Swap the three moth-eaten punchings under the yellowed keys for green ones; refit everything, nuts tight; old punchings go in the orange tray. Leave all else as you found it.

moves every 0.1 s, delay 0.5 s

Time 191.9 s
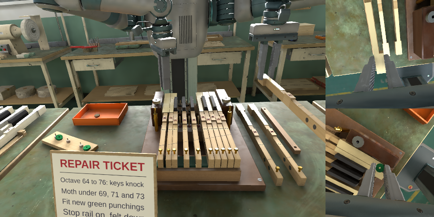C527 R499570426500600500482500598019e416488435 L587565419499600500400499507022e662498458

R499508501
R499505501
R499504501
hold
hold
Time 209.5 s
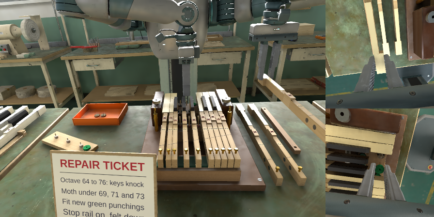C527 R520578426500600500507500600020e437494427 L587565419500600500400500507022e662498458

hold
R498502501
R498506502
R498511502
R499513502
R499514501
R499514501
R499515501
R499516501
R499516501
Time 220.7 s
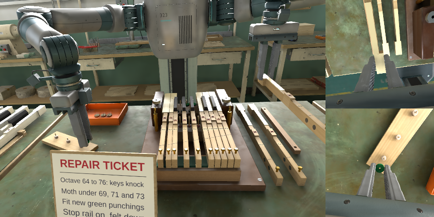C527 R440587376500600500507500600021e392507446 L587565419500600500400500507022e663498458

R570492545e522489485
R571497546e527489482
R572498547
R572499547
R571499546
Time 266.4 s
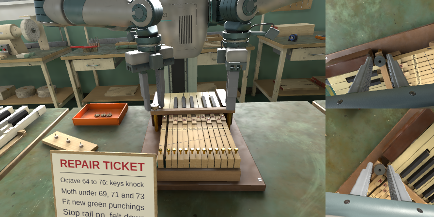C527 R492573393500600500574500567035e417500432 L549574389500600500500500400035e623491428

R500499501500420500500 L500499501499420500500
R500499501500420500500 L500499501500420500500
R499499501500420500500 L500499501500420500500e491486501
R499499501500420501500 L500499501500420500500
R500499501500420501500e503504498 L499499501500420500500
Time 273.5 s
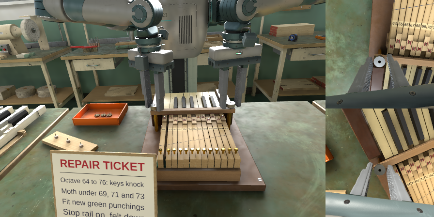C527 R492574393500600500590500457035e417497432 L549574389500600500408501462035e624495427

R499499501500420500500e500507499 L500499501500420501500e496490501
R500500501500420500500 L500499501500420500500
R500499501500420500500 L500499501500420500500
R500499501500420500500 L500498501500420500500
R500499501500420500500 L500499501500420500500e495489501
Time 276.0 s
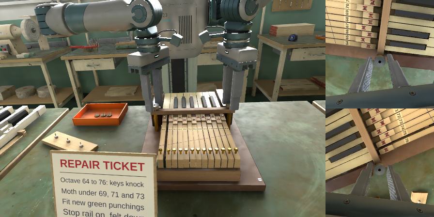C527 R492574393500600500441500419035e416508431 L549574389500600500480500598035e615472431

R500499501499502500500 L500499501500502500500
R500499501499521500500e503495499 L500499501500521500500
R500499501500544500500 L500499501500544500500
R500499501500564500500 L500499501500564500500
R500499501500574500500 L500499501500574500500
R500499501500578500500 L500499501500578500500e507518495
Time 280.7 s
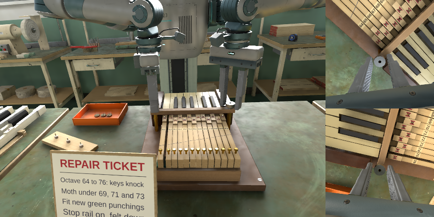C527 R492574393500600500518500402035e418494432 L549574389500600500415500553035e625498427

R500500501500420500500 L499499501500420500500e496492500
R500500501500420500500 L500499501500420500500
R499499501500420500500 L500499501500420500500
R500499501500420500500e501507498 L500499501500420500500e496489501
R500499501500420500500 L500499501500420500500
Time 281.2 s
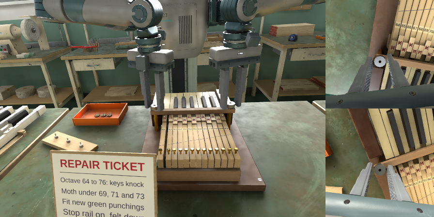C527 R492574393500600500594500465035e417498432 L549574389500600500411500454035e624495428

R500499501500420500500 L500499501500420500500
R500499501500420500500 L500498501499420500500
R500499501500420500500 L500499502499420500500e495489501
R500499501500420500500 L500499502500420500500
R500499501500420500500 L500499501500420500500
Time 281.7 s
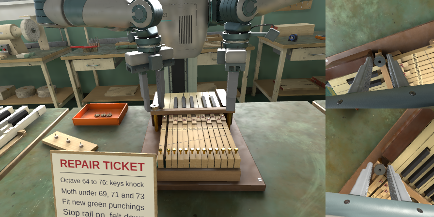C527 R492574393500600500577500564035e417501432 L549574389500600500495500400035e623491428

R499499501500420500500e501504499 L500499501500420500500
R499499501500420501500 L500499501500420500500
R499499501500420501500 L500498501500420500500e492486501
R500499502500420501500 L500499501500420500500
R500499502500420500500 L500498501499420500500
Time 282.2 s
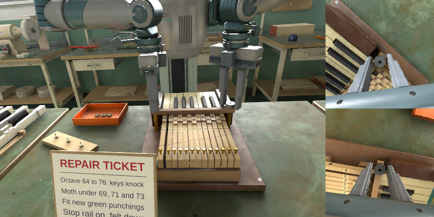C527 R492574393500600500482500598035e416504432 L549574389500600500585500447035e622487429

R500499501500420500500 L499499501499420500500
R500499501500420500500 L500499501500420500500e490485502
R500500501500420500500 L500499501500420500500
R500500501500420500500 L500499501500420500500
R500499501500429500500 L500498501500428500500
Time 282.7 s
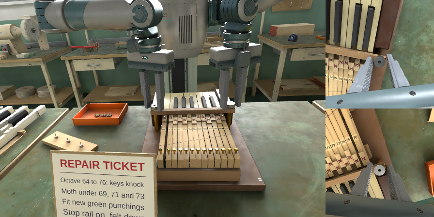C527 R492574393500600500406500533035e416505431 L549574389500600500588500547035e620481429

R500499501500450500500 L500499501500450500500
L500499501500472500500
hold
R500499501
hold
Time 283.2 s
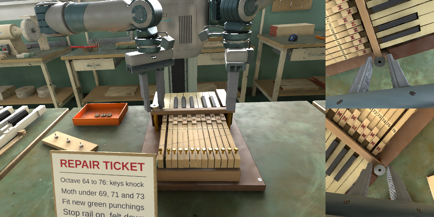C527 R492574393500600500424500435035e416508431 L549574389500600500504500600035e617475431

hold
R500499501500500500464 L500499501500500500465
hold
hold
R500499501
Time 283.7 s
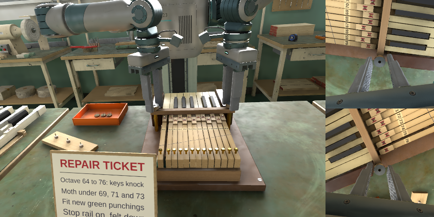C527 R492574393500600500441500419035e416508431 L549574389500600500479500598035e616473431

R500499501500509500500 L500499501500509500500
R500499501500530500500e503495499 L500499501500531500500
R500499501500552500500 L500499501500553500500
R500499501500568500500 L500499501500569500500e506517495
R500499501500576500500 L500499501500576500500
R500499501500579500500 L500499501500579500500
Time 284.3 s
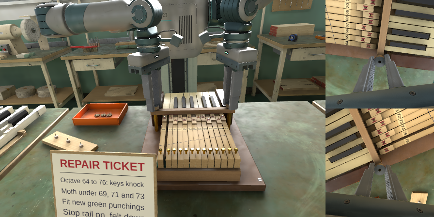C527 R492574393500600500440500420025e416508431 L549574389500600500480500598024e616474431

R500499501500580500500 L500499501500579500500
R500499501500580500500 L500499501500580500500e505517496
R500499501500580500500 L500499501500580500500
R500499501500580500500 L500499501500580500500
R500499501500580500500e503495499 L500499501500580500500
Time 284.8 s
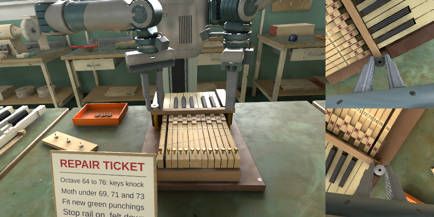C527 R492574393500600500401500488025e416506431 L549574389500600500558500581024e619479430

R500499501500580500500 L500499501500580500500
R500499501500580500500 L500499501500580500500
R500499501500580500500 L500499501500580500500e501512497
R499499501500580500500 L500499501500580500500
R499499501500581500500e502494500 L500499501500580500500
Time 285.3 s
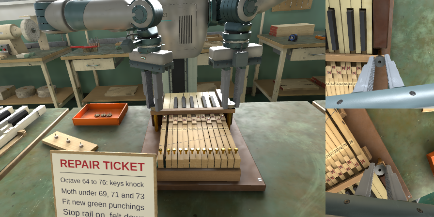C527 R492574393500600500440500580025e416505431 L549574389500600500599500490024e621485429

R500499501500581500500 L500499501500580500500
R500499501499580500500 L500499501500580500500
R500499501499580500500 L500499501500580500500e499511497
R500499502499580500500 L500499501500580500500
R500499502500580500500e503492500 L500499501500581500500
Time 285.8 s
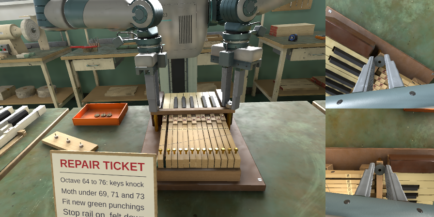C527 R492574393500600500540500592025e417502432 L549574389500600500540500408024e623490428

R500499502500580500500 L500499501500581500500
R500499502500580500500 L500499501500581500500
R500499502500580500500 L500499501500580500500e500510498
R500499502500580500500 L500499502500580500500
R500499502500580500500 L500499502500580500500
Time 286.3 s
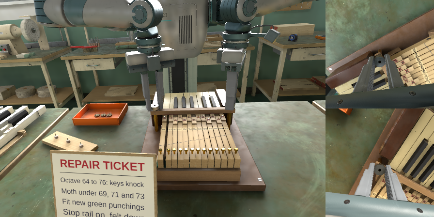C527 R492574393500600500600500510025e417500432 L549574389500600500440500420024e624494428

R500499502500580500500e504490500 L500499502500580500500e499508498
R500499501500577500500 L500499502500576500500
R500499501500557500500 L500499502500557500500
R500499501499534500500
L500499501500515500500
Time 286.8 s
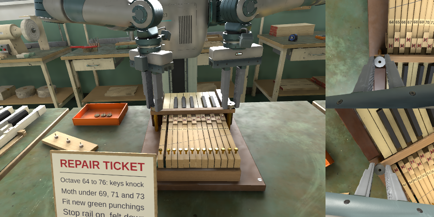C527 R492574393500600500558500418025e418496432 L549574389500600500401500513024e625497427

hold
hold
hold
hold
R500499501500500500510 L500499502500500500511
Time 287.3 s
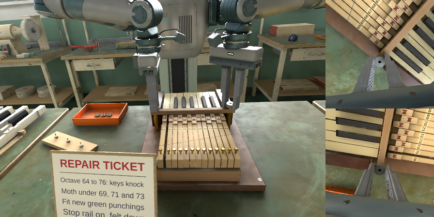C527 R492574393500600500492500400025e418493433 L549574389500600500432500573024e625499427

hold
hold
R500499501
R500499501499497500500 L500499501500496500500
R500499501499478500500 L500499501500477500500
R500499501500456500500 L500499501500455500500e496496499
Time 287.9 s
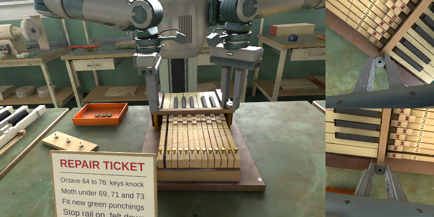C527 R492574393500600500490500400035e418493433 L549575389500600500433500575035e625499427

R500499501500437500500 L500498501500437500500
R499499501500428500500 L499498501499428500500
R499499502500424500500 L499499501500425500500
R500499501500423500500 L499499501500424500500e497493500
R500499501500423500500 L500499501500423500500
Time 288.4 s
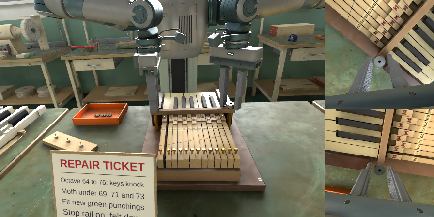C527 R492574393500600500507500400035e418494432 L549575389500600500421500562035e625499427

R500500501500423500500 L500499501500423500500
R500499501500423500500e501507498 L500499501500423500500e496492500
R499499501500423500500 L500499501500423500500
R499499501500423500500 L500499501500423500500
R500499501500423500500 L500499501500422500500e495491500
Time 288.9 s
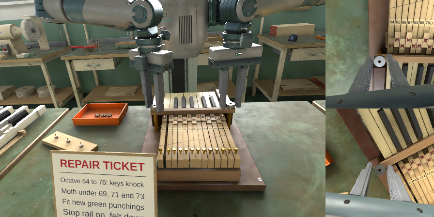C527 R492574393500600500587500450035e417498432 L549574389500600500405500470035e624496427

R500499501500423500500 L500499501499422500500
R500499501500422500500 L500499501499422500500
R500499501500422500500 L500498501499423500500
R499499501500423500500e501506499 L500499501500423500500e496490501
R500500501500423500500 L499499501500423500500
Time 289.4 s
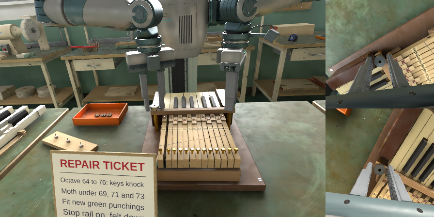C527 R492574393500600500588500547035e417500432 L549574389500600500475500403035e623493428

R500499501500427500500 L500499501500426500500
R500499502500445500500 L499499501500445500500
L500499501
hold
R500499501500495500500
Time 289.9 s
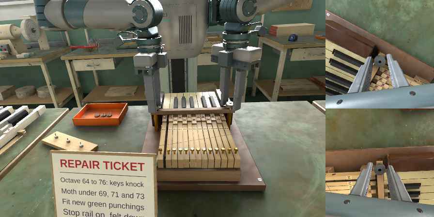C527 R492574393500600500506500600035e417503432 L549574389500600500570500428035e622488428

hold
hold
hold
R500499501500500500465 L500499501499500500465
hold
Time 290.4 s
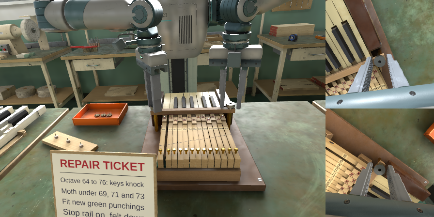C527 R492574393500600500459500591035e416504431 L549574389500600501595500468035e621487429

hold
L500499501500500500500
R499499501500503500500 L500499501500504500500
R499499501500520500500 L500499502500523500500
R499499501500539500500 L500499502500546500500e500507498
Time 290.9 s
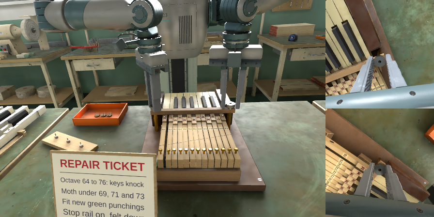C527 R492574393500600500459500591025e416504431 L549574389500600500595500469025e622486429

R499500501500555500500 L500499502500565500500
R499500501500563500500 L500499502500575500500
R499500501500566500500e504493499 L500499501500579500500
R499500501500567500500 L500499501500580500500e501512497
R499500501500568500500 L500499501500580499500
R499500501500568500500 L500499501500580499500
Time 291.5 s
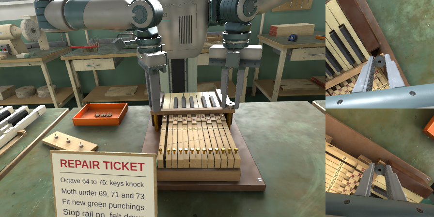C527 R492574393500600500480500598025e416504432 L549574389500600500584500445025e622488428

R499500501500568500500 L500499501500580499500
R500500501500568500500 L500499501500581500500e500510498
R500500502500568500500 L500499501500577500500
R500500502500569500500 L500499501500570500500
R500500502500567500500 L500499501500563500500
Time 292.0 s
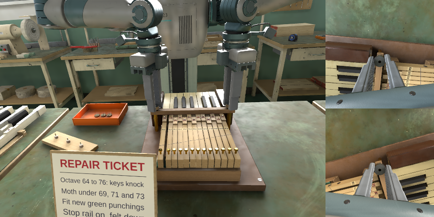C527 R492574393500600500562500579025e417501432 L549574389500600500496500400025e623492428

R500499502500564500500 L500499501500559500500
R500499502500560500500 L500499501500557500500e498506498
R500499501500557500500 L500499502500557500500
R500499501500555501500e503493500 L500499502500548499500
R500499501500555501500 L500499502500532499500
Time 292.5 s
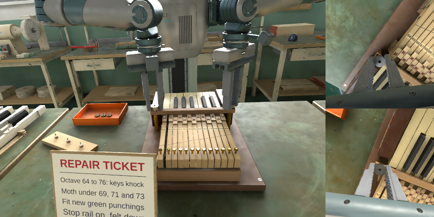C527 R492574393500600500600500500025e417499432 L549574389500600500414500449025e624495428

R500499501500548500500
R499499501500533500500
hold
hold
hold
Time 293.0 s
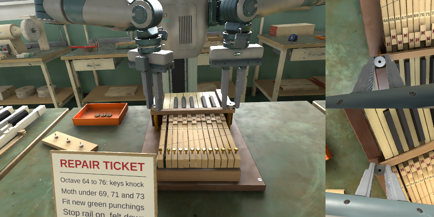C527 R492574393500600500572500431024e418497432 L549574389500600500402500518024e624497427

hold
hold
R500499501500502501535 L500499501500501500536
hold
hold
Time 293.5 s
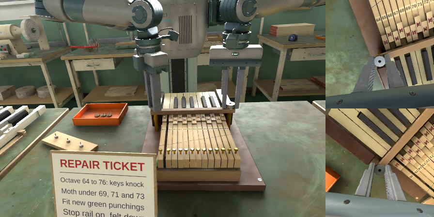C527 R492574393500600500545500411024e418496432 L549574389500600500403500526024e624497427

hold
R500492501 L500492501
R500480501 L499479501
R498464503499497499500 L501463502499498500500
R495451506500492499500 L505450504499492500500
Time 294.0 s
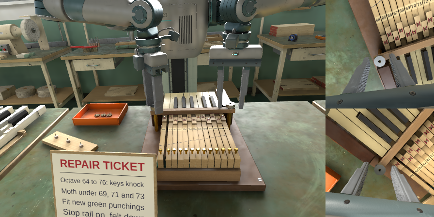C527 R492574393499600500544501410059e418495432 L549574389500600500404500526060e624497427

R488446512500481500500 L513446510500481500500
R480449520500466500500 L523449516500465500500e520471518
R472459527500452500500 L533459521500452500500e528472523
R467469531500444500500 L538470524500444500500
R466478531500443500500 L538478524500444500500
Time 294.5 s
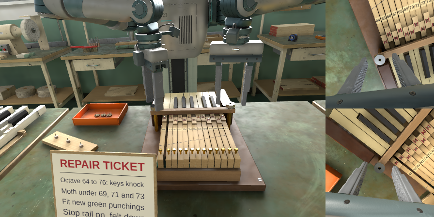C527 R492568393500600500544500410059e417491433 L549568389500600500403500526060e625493428

R469484528500448501500 L535484522500448500500
R475488523501457501500e476501516 L529488518501457500500
R481492518501468501500 L522491514501467500500
R488494512501478500500 L514494509501478500500
L508496506500488500500
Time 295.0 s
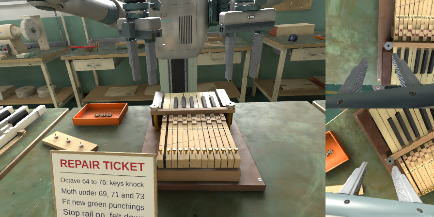C527 R483552400500600499582500443059e406486441 L559552395500600499403500475060e635483437

R497498504 L503498503
hold
R499499502
hold
hold
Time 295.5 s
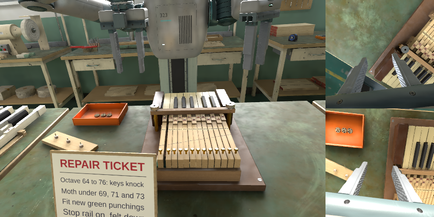C527 R475548407500600500599500490059e399487445 L568548401500600500427500432060e642481444

hold
hold
hold
hold
hold
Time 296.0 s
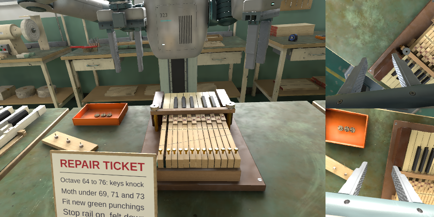C527 R474548408500600500600500493059e398487446 L569548401500600500428500430060e643481444

hold
hold
hold
hold
hold
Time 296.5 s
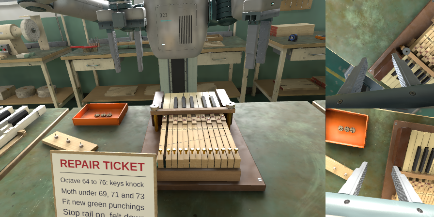C527 R474548408500600500600500492059e398487446 L569548401500600500428500430060e643481444

done
